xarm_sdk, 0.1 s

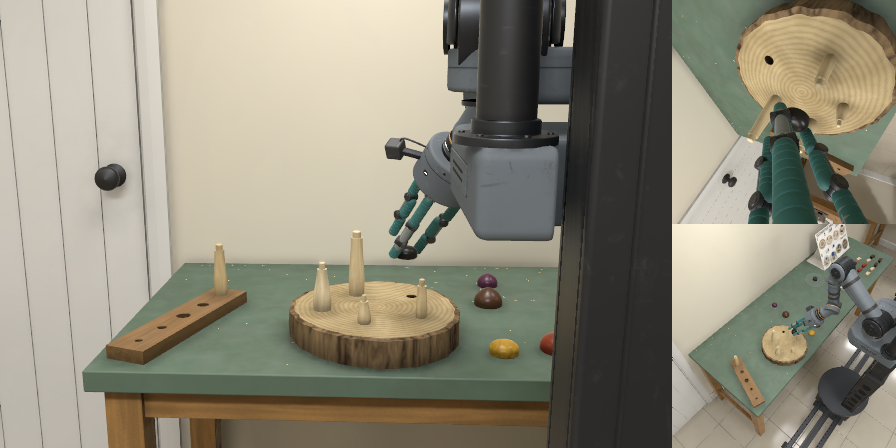R 438 237 989, 51 38 -77, -61 -47 -64, 40. Base. Camera -705 279 1274, 97 6 -22, 6 -100 0
arm.set_servo_cartesian([438.3, 236.6, 989.0, -140.2, -0.3, -53.0])
arm.set_gripper_position(264)
base.move(0.0, 0.0, 0.0)

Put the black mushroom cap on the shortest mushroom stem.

arm.set_servo_cartesian([411.9, 273.9, 975.5, -140.3, -0.3, -49.7])
arm.set_gripper_position(8)
